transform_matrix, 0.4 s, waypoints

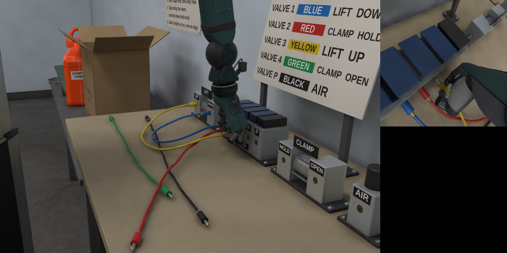R 465 261 41, -26 54 -80, 54 -61 -58, 1, tips 18 35 105, 19 57 106, 6 45 63. Base. Camera 444 -746 406, -7 95 -32, 100 8 1
matrix: 0.803 0.537 -0.258 0.465 0.581 -0.610 0.539 0.261 0.132 -0.583 -0.802 0.041; gripper: 0.001; thumb: 0.018 0.035 0.105; index: 0.019 0.057 0.106; middle: 0.006 0.045 0.063
base: 0.000 0.000 0.000

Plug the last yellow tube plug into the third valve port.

matrix: 0.803 0.537 -0.258 0.470 0.581 -0.610 0.538 0.263 0.132 -0.582 -0.802 0.046; gripper: 0.000; thumb: 0.021 0.053 0.096; index: 0.022 0.041 0.095
